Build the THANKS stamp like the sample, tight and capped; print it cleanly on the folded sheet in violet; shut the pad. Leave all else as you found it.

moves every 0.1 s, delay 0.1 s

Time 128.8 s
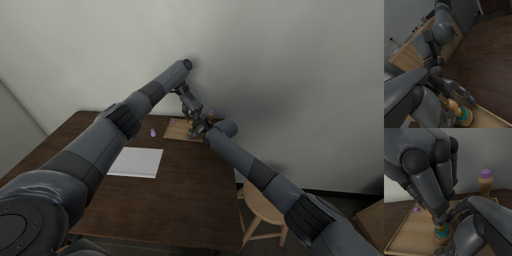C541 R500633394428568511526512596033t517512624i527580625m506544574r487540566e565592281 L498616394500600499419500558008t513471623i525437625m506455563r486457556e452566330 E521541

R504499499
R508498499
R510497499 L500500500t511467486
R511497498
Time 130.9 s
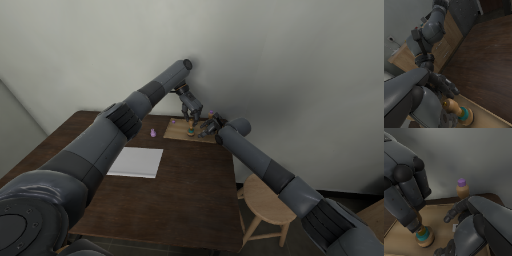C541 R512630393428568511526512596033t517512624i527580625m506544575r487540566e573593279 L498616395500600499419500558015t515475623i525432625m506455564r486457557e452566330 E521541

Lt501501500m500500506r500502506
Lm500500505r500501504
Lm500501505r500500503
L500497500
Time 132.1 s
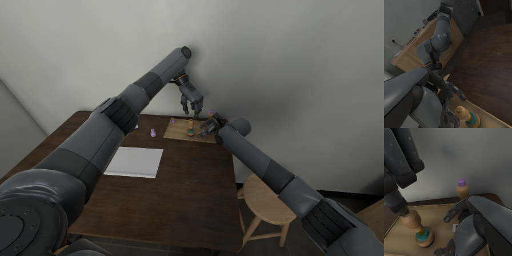C541 R512630393428568511526512596033t517512624i527580625m506544575r487540566e573593279 L498605394500600499419500558021t517479623i526428625m506456575r487460566e450562330 E521541

hold
Lt500504501i500494501
Lt500515502i502483502
Lt500526500i502473500
Lt500528498i502475498
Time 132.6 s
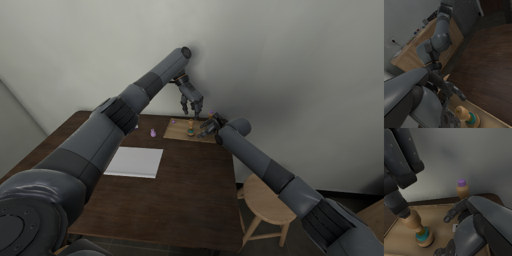C541 R512630393428568511526512596033t517512624i527580625m506544575r487540566e574593279 L498605394500600499419500558030t516484624i526421627m506456575r487460566e450562330 E521541

Li502484497
hold
hold
hold
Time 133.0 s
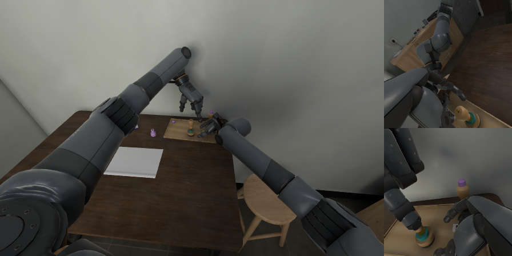C541 R512630393428568511526512596033t517512624i527580625m506544575r487540566e574593279 L498605394500600499419500558070t516512622i529395624m506456575r487460566e450562330 E521541

Lt501501500
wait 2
R502498499 L498500502499495499500t500497501i500502501
R504496499 L495501505497489498500t499492502i499508501
R505495499 L491502508496482497500t500487501i499512501
R505493499 L488502510495477497500t500489501i499510500
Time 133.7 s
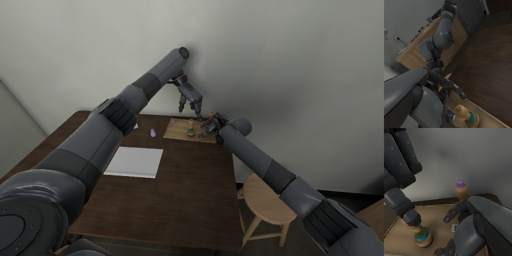C541 R512630393428568511526512596033t517512624i527580625m506544575r487540566e574593279 L497606395501600497415503552066t517510623i529399625m506456575r487460566e449563330 E521541

R507492499 L485503511494475496500t500490497i499506499
R508491499 L484503512494474496500t500490490i500507492
R509490498 L486502511495473496500t500488485i499510488e468510492
R510490497 L489502509495473496500t500489487i499511485
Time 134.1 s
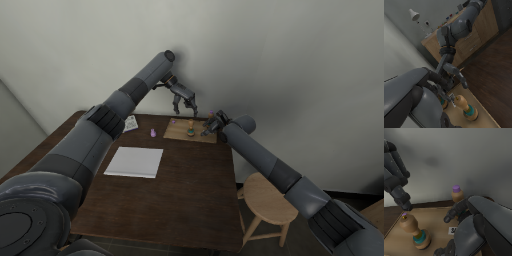C541 R515627392428568511526512596033t517512624i527580625m506544575r487540566e577592278 L491607400508599490402510518044t517494621i527412624m506456575r487460566e439567328 E521541

R509490495500502499500 L491501506494474495500t500490492i499510490
R508490493499504498500 L492501505494474495500t500490497i499510495
R509489492499505498500 L492501505494474496500t500495499i499509499
R510488490500505498500 L492501505494473496500t500497500i499505500
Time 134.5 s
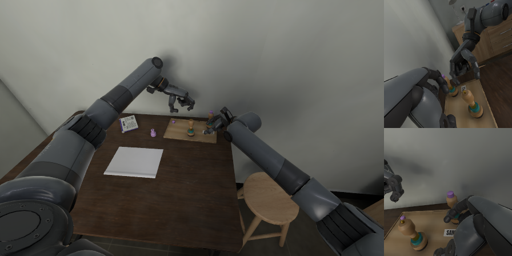C541 R519622390429569513529512595033t517512624i527580625m506544575r487540566e581592276 L488608403519597487404516477023t517480608i526427609m506456575r487460566e426572323 E521541

R511488489500506498500e514501492 L493501504495473496500i500504500
R511487489499506498500e513500493 L493501504495473496500t500499500
R511488489499506498500 L493501505494474495500t500498500
R510488490499506497500 L492502506494474495500t500498500
